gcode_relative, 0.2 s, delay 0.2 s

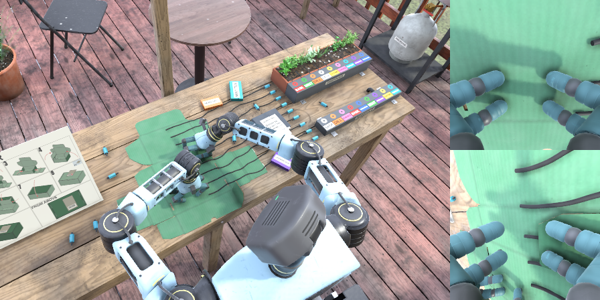R 628 -23 27, 18 62 -76, -5 -77 -64, 39, tips 19 -27 112, 19 28 112, -19 26 111, -19 -28 112. L 481 45 -1, 0 0 -100, 0 -100 0, 40, tips 19 28 112, 19 -28 112, -19 -27 112, -19 28 112. Base. Camera -77 274 1171, 48 -31 -82, -46 -88 7

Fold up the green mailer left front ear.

T1 G91 G1 X-45.2 Y3.0 Z3.9 A-11.4 B2.2 C2.0 S39.0
T2 G91 G1 X-7.2 Y33.6 Z18.9 A-4.3 B1.7 C-0.7 S38.0
T2 M100 (thumb) 0.0 -5.1 -1.8
T2 M100 (index) 0.0 6.8 -3.1
T2 M100 (middle) 0.0 6.6 -4.0
T2 M100 (ring) 0.0 -8.9 -2.5
